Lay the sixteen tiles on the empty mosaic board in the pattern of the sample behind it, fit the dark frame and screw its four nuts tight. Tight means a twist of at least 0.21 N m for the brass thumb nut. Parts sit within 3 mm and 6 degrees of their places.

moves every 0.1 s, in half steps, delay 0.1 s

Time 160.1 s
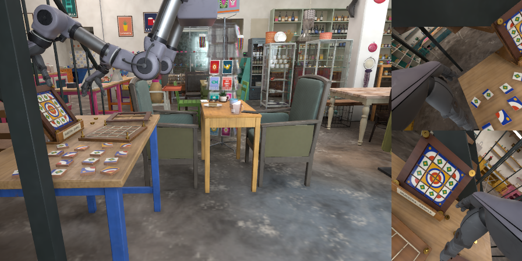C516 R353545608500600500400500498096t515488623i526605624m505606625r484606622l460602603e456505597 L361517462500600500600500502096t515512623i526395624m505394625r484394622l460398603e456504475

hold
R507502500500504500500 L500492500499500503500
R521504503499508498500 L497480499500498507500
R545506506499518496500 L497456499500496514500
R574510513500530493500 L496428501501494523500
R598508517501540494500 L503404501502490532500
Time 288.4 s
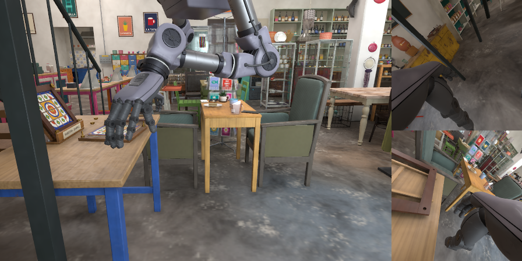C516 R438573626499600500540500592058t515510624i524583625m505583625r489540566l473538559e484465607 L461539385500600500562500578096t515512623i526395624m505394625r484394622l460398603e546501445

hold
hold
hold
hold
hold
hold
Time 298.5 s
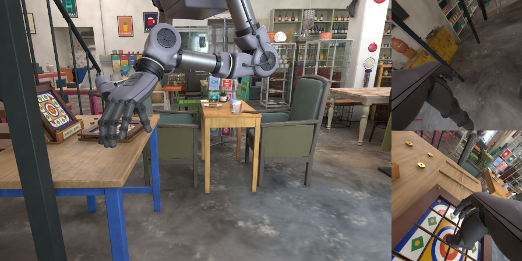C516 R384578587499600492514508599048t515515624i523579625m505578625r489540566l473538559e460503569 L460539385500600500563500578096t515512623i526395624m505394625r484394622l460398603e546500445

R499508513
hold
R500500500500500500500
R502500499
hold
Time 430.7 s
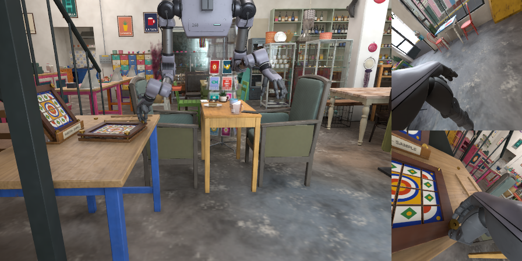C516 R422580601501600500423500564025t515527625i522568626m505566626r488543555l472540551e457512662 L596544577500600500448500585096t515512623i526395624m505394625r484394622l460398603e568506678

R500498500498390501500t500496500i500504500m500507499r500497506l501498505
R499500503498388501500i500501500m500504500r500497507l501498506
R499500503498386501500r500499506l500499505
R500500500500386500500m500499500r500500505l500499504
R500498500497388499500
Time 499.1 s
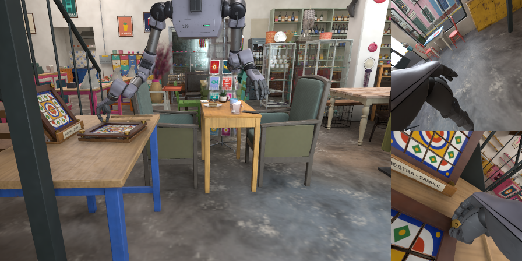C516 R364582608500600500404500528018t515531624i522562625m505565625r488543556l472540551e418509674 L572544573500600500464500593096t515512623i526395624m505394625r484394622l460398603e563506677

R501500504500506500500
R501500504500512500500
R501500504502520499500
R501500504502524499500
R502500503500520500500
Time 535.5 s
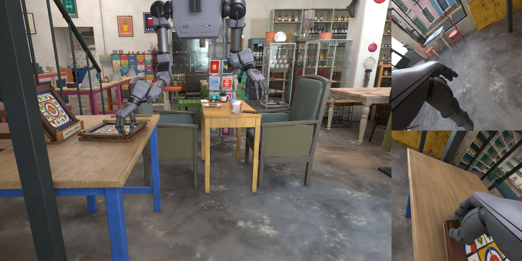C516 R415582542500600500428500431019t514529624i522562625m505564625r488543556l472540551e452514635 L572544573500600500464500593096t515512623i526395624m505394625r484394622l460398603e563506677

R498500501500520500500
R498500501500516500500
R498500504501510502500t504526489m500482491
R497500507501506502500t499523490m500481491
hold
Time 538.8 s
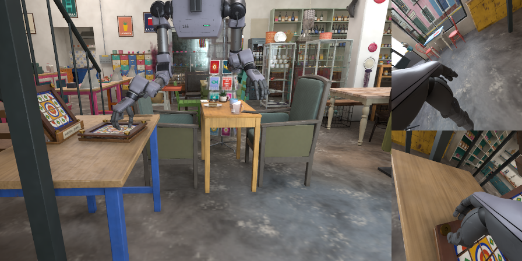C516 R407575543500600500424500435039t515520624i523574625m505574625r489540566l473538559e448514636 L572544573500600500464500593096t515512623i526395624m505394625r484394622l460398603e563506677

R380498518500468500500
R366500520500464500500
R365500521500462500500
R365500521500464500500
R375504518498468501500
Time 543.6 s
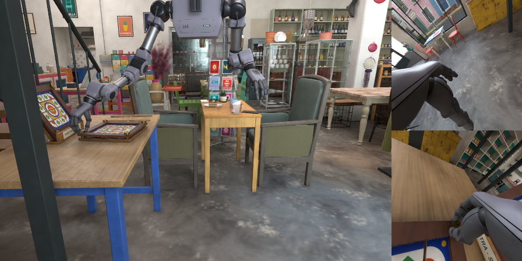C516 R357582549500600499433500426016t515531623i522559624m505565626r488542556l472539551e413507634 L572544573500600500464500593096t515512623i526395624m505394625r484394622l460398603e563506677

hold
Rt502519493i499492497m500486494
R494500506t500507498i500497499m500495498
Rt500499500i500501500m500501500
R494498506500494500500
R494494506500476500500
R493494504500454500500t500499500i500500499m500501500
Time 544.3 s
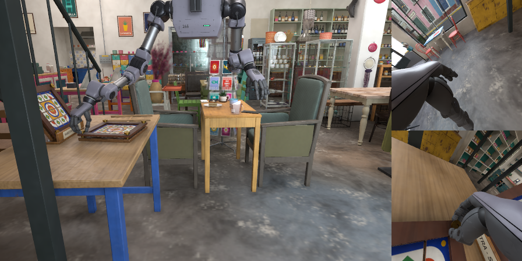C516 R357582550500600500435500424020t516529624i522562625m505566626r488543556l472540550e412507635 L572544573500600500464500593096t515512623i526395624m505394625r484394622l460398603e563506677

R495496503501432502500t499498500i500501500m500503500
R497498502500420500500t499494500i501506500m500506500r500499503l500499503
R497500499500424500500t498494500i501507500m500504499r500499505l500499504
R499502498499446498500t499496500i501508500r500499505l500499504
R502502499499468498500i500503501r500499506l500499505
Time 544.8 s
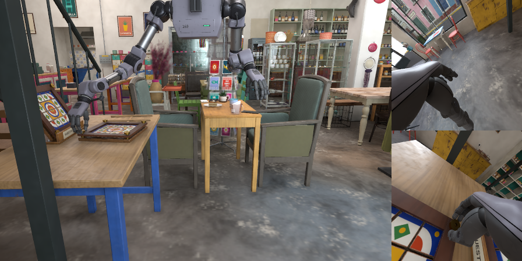C516 R356582550499600501487501401033t515523624i522569625m505571625r488541559l472539553e403501633 L571544573500600500464500593096t515512623i526395624m505394625r484394622l460398603e563506677

Rt500501500r500499505l500499504
Rr500499505l500499504
Ri500499500
hold
Rt500501501i500496500m500498501
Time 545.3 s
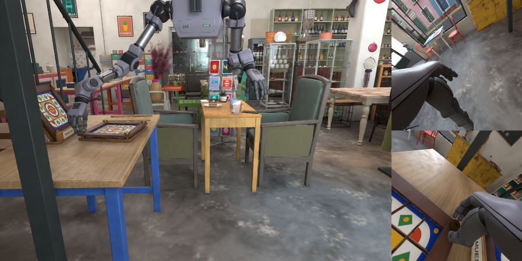C516 R356582550500600500496500400033t515523624i523571626m505571625r489540566l473538559e401500632 L572544573500600500464500593096t515512623i526395624m505394625r484394622l460398603e563506677

Rt500503501i499494500m500496501
R497500499t500504500m500495500
Rt500505500i499494500m500494500
Rt500506500i499494500m500494500
Rt500501500i499494500m500495500
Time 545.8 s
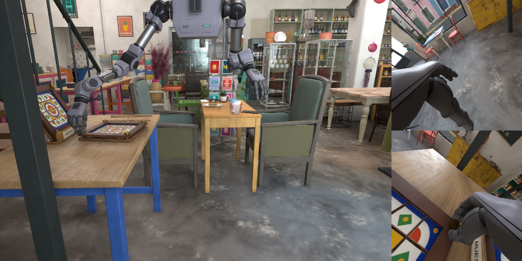C516 R356582550500600500496500400023t515526625i522563626m505564626r489540566l473538559e401500632 L572544573500600500464500593096t515512623i526395624m505394625r484394622l460398603e563506677

Rt500500499i500498499m500494499
Rt500507499i500495499m500497499
Rt501520495i499490497m500493497r500500498l500500499
Rt503530490i499485495m500489495r500500497l500500497
Rt503530489i499485494m500488494
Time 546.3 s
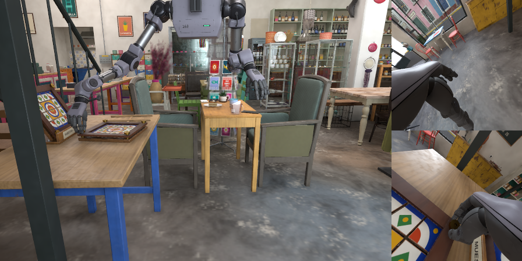C516 R356582550500600500495500400019t515528625i522561626m505562626r489540565l473538558e401500632 L572544573500600500464500593096t515512623i526395624m505394625r484394622l460398603e563506677

Ri499484494m500487494r500500497
R500500500500502500500r500500497l500500498
R500500500500508500500l500500498
R498500501500516500500r500500497l500500498
R498500501500526500500l500501498
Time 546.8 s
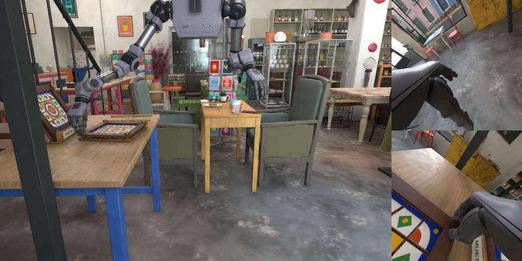C516 R356582550500600500490500400018t514528625i522561626m505562625r489540560l473538554e402501633 L572544573500600500464500593096t515512623i526395624m505394625r484394622l460398603e563506677

R497500499500532500500
R497500499500534500500t505531488i499483494m500485493r500501497l500501498
R497498499499530503500t506533487i499482493m500484492l500501498
R498500501499520503500
R498500501501510502500r500501499
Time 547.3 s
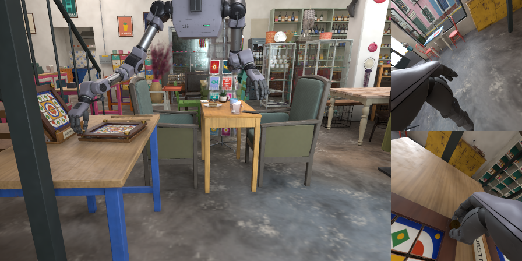C516 R356582550500600500466500406018t513528624i522560626m505563626r488541557l472540552e407504635 L572544573500600500464500593096t515512623i526395624m505394625r484394622l460398603e563506677

R498500501500506500500
R498500501500504500500
R497500502500504500500
hold
Rt508533487r500501500l500501499
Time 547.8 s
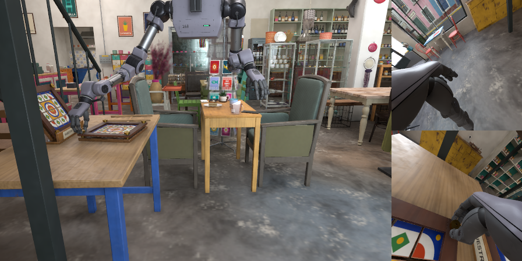C516 R356582550500600500462500407018t512528624i522560626m505563625r488542556l472540551e407504635 L572544573500600500464500593096t515512623i526395624m505394625r484394622l460398603e563506677

hold
hold
R498500501500510500500
R498500501500518500500
R497500502500528500500
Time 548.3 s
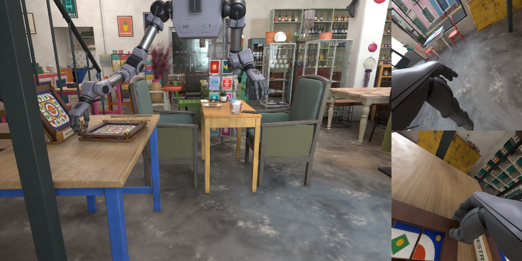C516 R356582550500600500457500410018t513528625i522560626m505563625r488543556l472541550e408505635 L572544573500600500464500593096t515512623i526395624m505394625r484394622l460398603e563506677

R497500502500532500500
R498500501501526502500t508533487
R498500501501516502500
R498500504500508500500
R498500504500506500500
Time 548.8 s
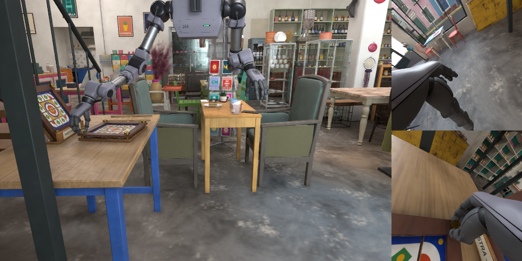C516 R356582550500600499442500419018t513528625i522560625m505563625r488543556l472541550e411506635 L572544573500600500464500593096t515512623i526395624m505394625r484394622l460398603e563506677

R498500504502506499500
hold
hold
R498500504501508502500
R498500504501514502500t509533487i499484494m500483492
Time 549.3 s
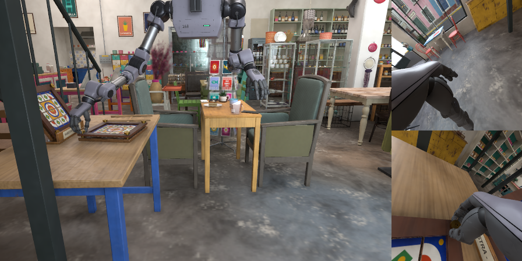C516 R356582550500600500438500421018t514528625i522560625m505563625r488543556l472541550e412506634 L572544573500600500464500593096t515512623i526395624m505394625r484394622l460398603e563506677

R498500504500520500500
R498500504500524500500
R498500504500520500500
R498500504503512501500
R498500504503508501500
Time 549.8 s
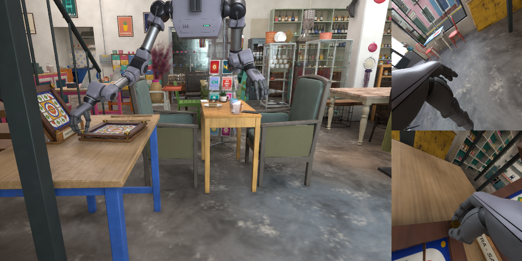C516 R356582550500600500428500431018t515528625i522560626m505563626r488543556l472541550e414507633 L572544573500600500464500593096t515512623i526395624m505394625r484394622l460398603e563506677

R498500504502508499500
hold
R498500504500504500500
hold
hold
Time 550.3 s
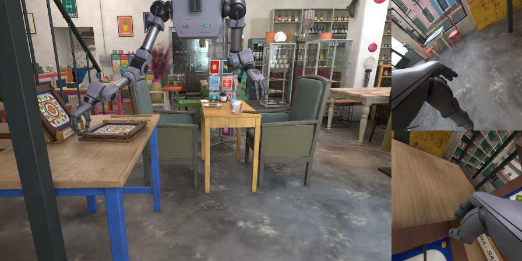C516 R356582550500600499425500433018t515528625i522560626m505563626r488543556l472541550e414507632 L572544573500600500464500593096t515512623i526395624m505394625r484394622l460398603e563506677

R498500504502510499500
R498500504503516501500
R498500504501516502500
R499500506500512500500
R499500506502510499500
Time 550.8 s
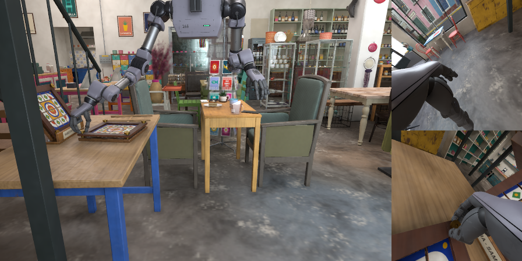C516 R356582550500600499420499440018t514529625i522560626m505564626r488543556l472541550e415507631 L572544573500600500464500593096t515512623i526395624m505394625r484394622l460398603e563506677

R498500504502508499500
hold
R499500506500504500500
hold
hold
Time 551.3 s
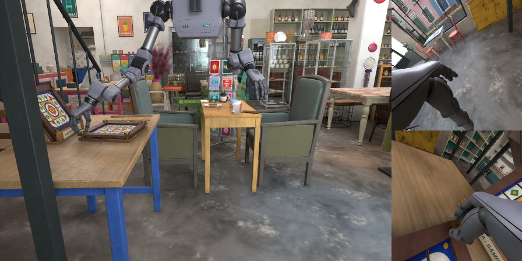C516 R356582550500600499418500443020t513528625i522560626m505565626r488543556l472541550e416507631 L572544573500600500464500593096t515512623i526395624m505394625r484394622l460398603e563506677

Rt507526491i499488496m500485494
Rt503509498i500496499m500495498
Rt500499500i500501500m500501500
hold
Rt501499500i500501500
R498500504m500500499
Rt500498499i500502499m500502499
Rt501495500i501507499m500506500r500499503l500499502
Rt501492499i501512498m500509500r500499505l500499504
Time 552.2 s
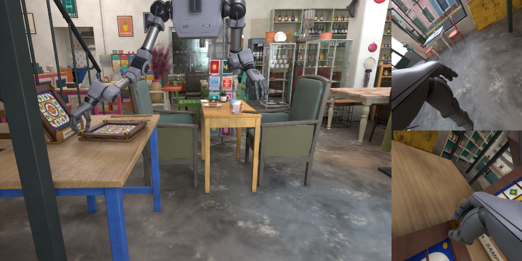C516 R356582550500600500417500444025t514525624i522564626m505567625r488543556l472541550e416507631 L572544573500600500464500593096t515512623i526395624m505394625r484394622l460398603e563506677

Rt501494500i501511499r500499505l500499504
Rt500497500i501505500m500503500r500499505l500499505
Rr500499505l500499504
Rt500501500m500499500r500499504l500499504
Rl500499503
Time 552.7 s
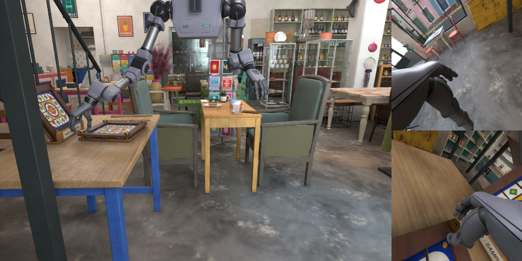C516 R356582550500600500417500444041t515519624i523575625m505574626r489541564l473539557e416507631 L572544573500600500464500593096t515512623i526395624m505394625r484394622l460398603e563506677

R500498500i500499500
R503490501
R509476499500496500500
R531456496500484500500
R557438491500472500500
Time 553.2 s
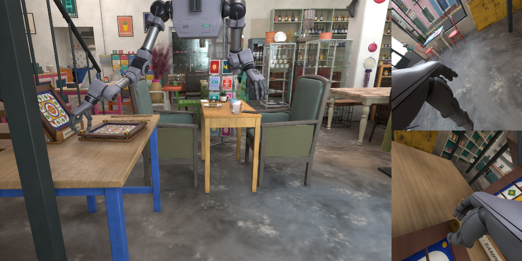C516 R357578550500600500419500442039t515519624i523574625m505574626r489541566l473538560e416508635 L572544573500600500464500593096t515512623i526395624m505394625r484394622l460398603e563506677

R588436487502460499500
R613444482502446499500
R628466482502440499500
R635488482500436500500
R636516481499434498500
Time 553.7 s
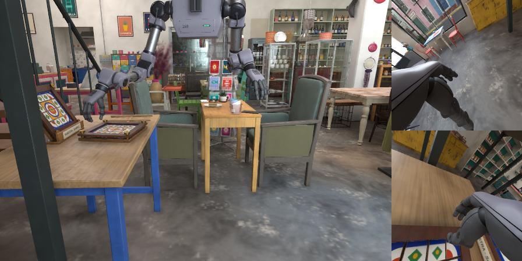C516 R383565547499600500449500414039t515520624i523574625m505574626r489541566l473538560e425513644 L572544573500600500464500593096t515512623i526395624m505394625r484394622l460398603e562506677

R631538480501436497500
R615554481501444497500
R595558484499454498500
R564544491499470498500
R535526496499484498500
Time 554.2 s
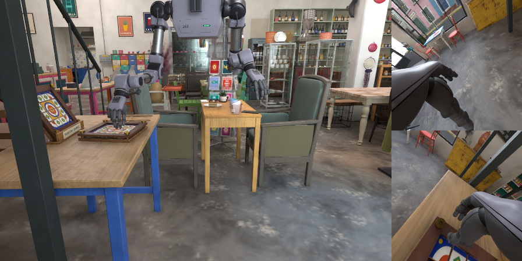C516 R412576543499600500495500400039t515520624i523574625m505574626r489541566l473538560e438515642 L572544573500600500464500593096t515512623i526395624m505394625r484394622l460398603e562506677

R513512498
R504506499502498499500
hold
hold
hold
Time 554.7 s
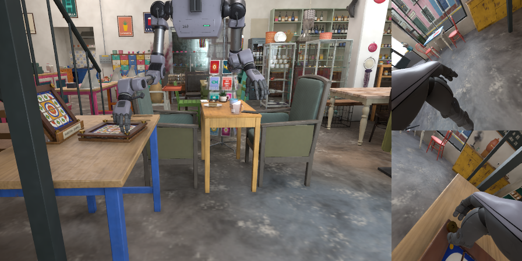C516 R414578542500600500500500400039t515520624i523574625m505574626r489541566l473538560e439515641 L572544573500600500464500593096t515512623i526395624m505394625r484394622l460398603e563506677

hold
R500510500t500503500i500497500m500496500
R500520500t500505500i500496500m500494500
R500520500i500496500
Rt500504500i500496500m500494500
Rt500504500i500496500m500494500
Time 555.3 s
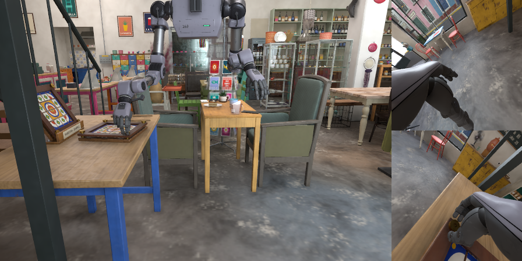C516 R414582542500600501500501400030t515524624i523570625m505568626r489541566l473538560e439515640 L572544573500600500464500593096t515512623i526395624m505394625r484394622l460398603e563506677

Rt500504500i500496500m500494500
Rt500504500i500496500m500494500
Rt500499500i500496500m500499499
Ri500496500
Ri500496500m500500499
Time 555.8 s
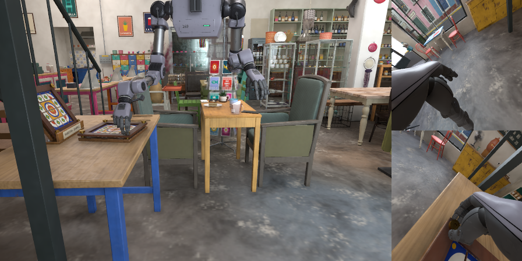C516 R414582542500600500500500400023t515525625i522564625m505563626r489541566l473538560e439515640 L572544573500600500464500593096t515512623i526395624m505394625r484394622l460398603e563506677

Rt501507499i500498500m500496499
Rt501515497i500495498m500493498r500500498l500500498
Rt502521494i499492497m500490496r500500497
Rt502523493i499490496m500489495l500500497
R500500500500506500500r500500497
R502500499498514501500i499489496m500489495r500500497l500500498
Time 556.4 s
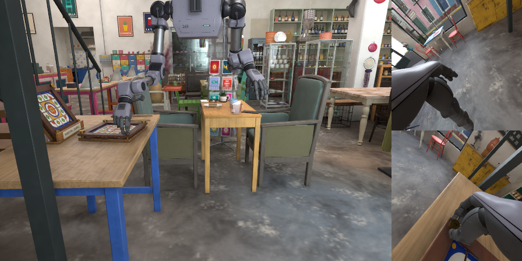C516 R414582542500600501499501400019t514528624i522563625m505562625r489541563l473538557e439515640 L572544573500600500464500593096t515512623i526395624m505394625r484394622l460398603e563506677

R502500499498524501500m500489496l500500498
R501500497500532500500t504522493i499490497r500500497l500500498
R499500498500534500500t505525492i499489497m500487495l500500498
R499500498500530500500t507528490i499487496m500485494r500501497l500501498
R500500500500522500500t508531488i499487495m500484492l500501498
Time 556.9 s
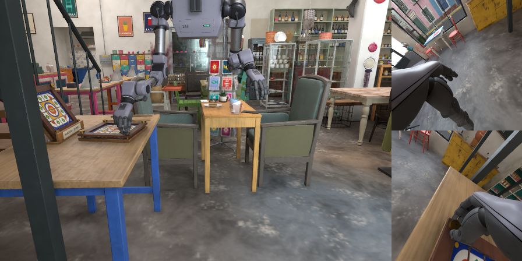C516 R414582542500600500476500403019t511528624i522562625m505562625r488541558l473538554e445515640 L572544573500600500464500593096t515512623i526395624m505394625r484394622l460398603e563506677

R500500500500512500500t509531488i499487495r500501498l500501498
R500500500500508500500t511531488r500501499l500501498
R500500500500506500500r500501499
R500500500500506500500
hold
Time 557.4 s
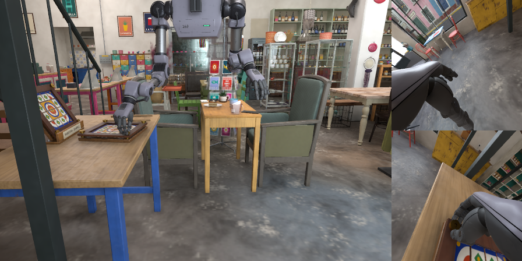C516 R414582542500600500467500405018t510528624i522561625m505561625r488542556l472540551e446515640 L572544573500600500464500593096t515512623i526395624m505394625r484394622l460398603e563506677

Rt513531487l500501500
hold
hold
Rt506517496i499493498m500492497
Rt499500500i500499500m500499500l500499500
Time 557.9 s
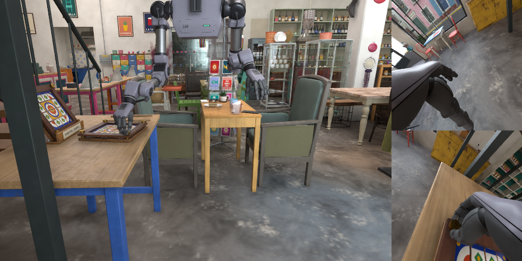C516 R414582542500600500467500406019t511528624i522561625m505562625r488543556l472540551e446515640 L572544573500600500464500593096t515512623i526395624m505394625r484394622l460398603e563506677

Rt499500500i500501500m500501500
Rt499500500
Rt501500500i500501500m500501500
Rt501500500i500501500m500501500
Rt501496500i500505500m500505500
Rt503493500i501511500m500510499r500498505l500499504
Rt504493500r500499505l501498505
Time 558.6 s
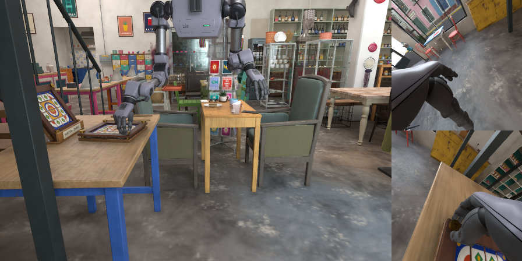C516 R414582542500600500466500406027t510524624i522566625m505566626r488542556l472540551e446515640 L572544573500600500464500593096t515512623i526395624m505394625r484394622l460398603e563506677

Rt504497500m500506500r500499505l501498506
Ri500502500r500499506l500499505
hold
hold
hold
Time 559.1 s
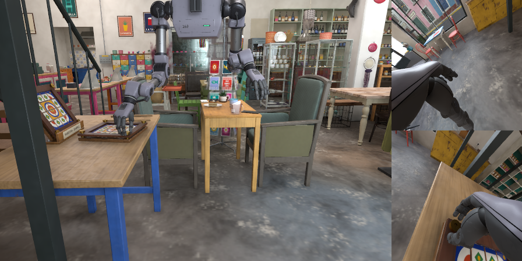C516 R414582542500600500466500406040t514519624i523574625m505574625r489540565l473537559e446515640 L572544573500600500464500593096t515512623i526395624m505394625r484394622l460398603e563506677

R500496500r500500501
R498488501
R494478509
R486468519
R474468537500498500500
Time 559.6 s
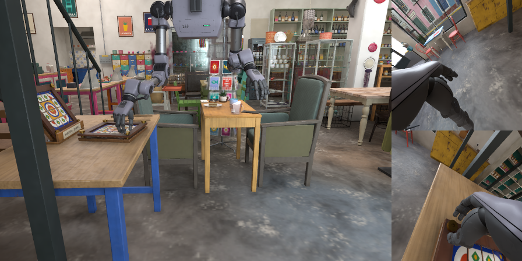C516 R413578544500600500466500406040t514519624i523574625m505574625r489540566l473537559e445516643 L572544573500600500464500593096t515512623i526395624m505394625r484394622l460398603e563506677

R460474556500496500500
R448486573500494500500
R440494583500494500500
R434500592500494500500
R430502597500494500500
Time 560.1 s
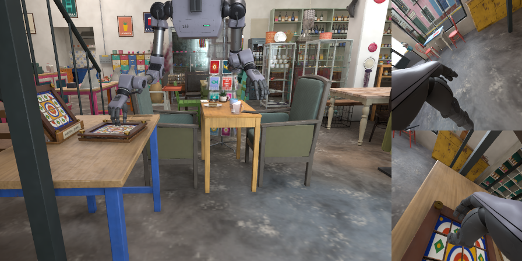C516 R400574562500600500470500405040t514519624i523574625m505574625r489540566l473537559e432514662 L572544573500600500464500593096t515512623i526395624m505394625r484394622l460398603e563506677

R425500603500494500500
R418500608502494499500
R411500615502496499500
R404502622
R409508619500498500500
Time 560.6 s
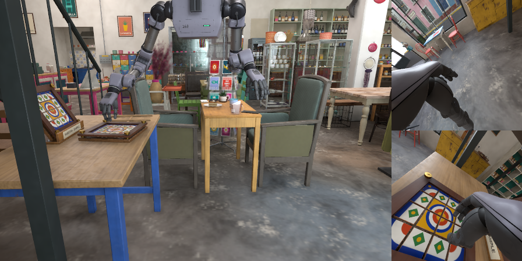C516 R378574591500600500474500403040t514519624i523574625m505574625r489540566l473537559e404497688 L572544573499600500464500593096t515512623i526395624m505394625r484394622l460398603e563506677

R420518604
R438522580
R461518550
R482512524
hold
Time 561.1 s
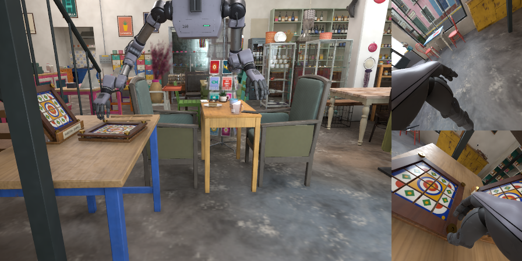C516 R364578609500600500475500403040t514519624i523574625m505574625r489540566l473537559e393484695 L572544573500600500464500593096t515512623i526395624m505394625r484394622l460398603e563506677

hold
hold
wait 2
R500512500t501504500i500498500m500496500
R500522500t501505500i500496500m500495500
R500520500m500495500
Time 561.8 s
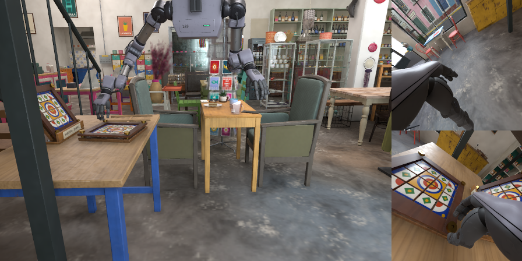C516 R364580609500600500475500403037t515521624i523573625m505572625r489540566l473537559e395486694 L572544573500600500464500593096t515512623i526395624m505394625r484394622l460398603e563506677

R500510500t500504500i500496500m500495500
Rt500504500i500496500m500495500
Ri500496500m500495500
Rt500501500i500496500m500495500
Rt500499500i500496500m500495500
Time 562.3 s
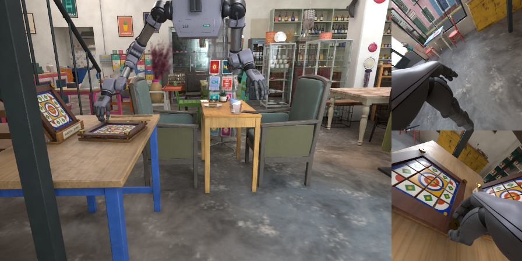C516 R364582609500600500475500403025t515526624i522567625m505564626r489540566l473537559e396487694 L572544573500600500464500593096t515512623i526395624m505394625r484394622l460398603e563506677

Ri500496500m500499500
Ri500496500
Ri500496500
Rt500502500i500501500m500498499
Rt501513497i500496498m500493497r500500498l500500499
R500502500500502500500t501519495i499493497m500490496r500500497l500500497
R500500500500508500500t501516496m500491497
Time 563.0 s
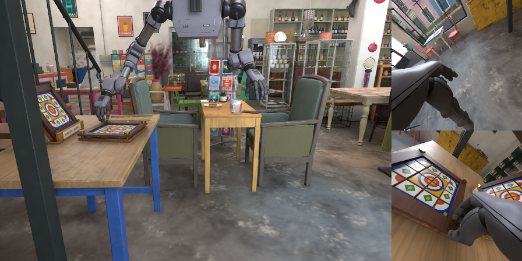C516 R364582609500600500475500403021t515527624i522563625m505562625r489540565l473537559e396487694 L572544573500600500464500593096t515512623i526395624m505394625r484394622l460398603e563506677

R500500500500514500500t501517495i499492498m500490496r500500497
R500500500500522500500t501520493i499490497m500489495r500500497l500500498
R500500500500530500500t502520494l500500498
R500500500500534500500i499491497r500500497l500500498
R498500501500532500500t504523493i499490497m500487494l500501498
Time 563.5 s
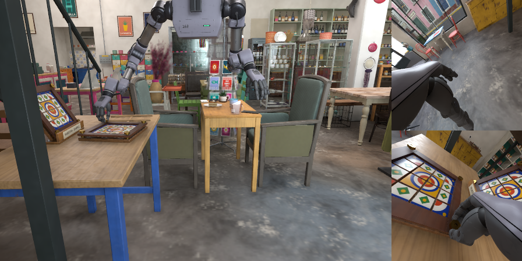C516 R365582609500600500458500409019t513528624i522561624m505562625r489540561l473537555e400490694 L572544573500600500464500593096t515512623i526395624m505394625r484394622l460398603e563506677

R498500501500522500500t505526491i499489496m500485493r500501497l500501498
R497500502500514500500t506529489i499489496m500483492l500501498
Rt507529489r500501498l500501498
R497500502501506502500r500501498
Rl500501499
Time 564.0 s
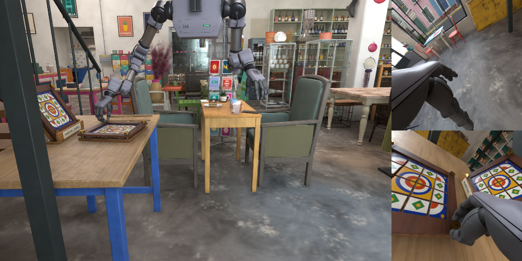C516 R365582608501600500445500416018t512528624i522560624m505563625r488541557l473539552e403492694 L572544573500600500464500593096t515512623i526395624m505394625r484394622l460398603e563506677

R497500502500504500500
hold
hold
R495500503501508502500t508529489r500501500l500501500
R495500503501512502500
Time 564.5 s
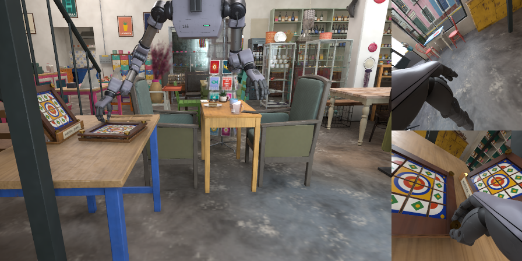C516 R365582608500600500443500418018t513528624i522559624m505563625r488542556l472540551e403492694 L572544573500600500464500593096t515512623i526395624m505394625r484394622l460398603e563506677

R495500503500512500500
R496500505500510500500
R496500505502508499500
R496500505503506501500
R494500506501506502500
